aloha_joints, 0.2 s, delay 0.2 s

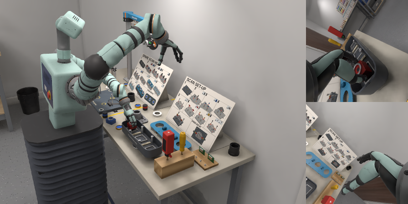R joints 29 130 3 97 150 -89 42, 391 -403 1323, 0 0 -100, 100 0 0, 81, tips 13 -10 103, 18 89 104, 3 90 105. L joints 62 22 -75 110 60 -60 25, 329 -129 878, 17 -11 -98, 0 99 -11, 36, tips 13 -14 104, 16 -63 105, 4 -63 105. Torso joints 270. Base. Camera -279 -1419 1746, 45 77 -46, 87 -50 1
[1.090, 0.387, -1.304, 1.913, 1.044, -1.045, 0.428, 0.45, 0.013, -0.014, 0.104, 0.016, -0.063, 0.105, 0.004, -0.063, 0.105, 0.513, 2.270, 0.056, 1.691, 2.619, -1.546, 0.739, 1.00, 0.013, -0.010, 0.103, 0.018, 0.089, 0.104, 0.003, 0.090, 0.105, 0.270, 0.000, 0.000, 0.000]

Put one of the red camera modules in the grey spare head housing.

[1.078, 0.378, -1.313, 1.894, 1.030, -1.031, 0.417, 0.27, 0.014, -0.042, 0.096, 0.016, -0.045, 0.100, 0.003, -0.053, 0.102, 0.513, 2.271, 0.056, 1.692, 2.619, -1.546, 0.740, 1.00, 0.013, -0.010, 0.103, 0.018, 0.089, 0.104, 0.003, 0.090, 0.105, 0.270, 0.000, 0.000, 0.000]
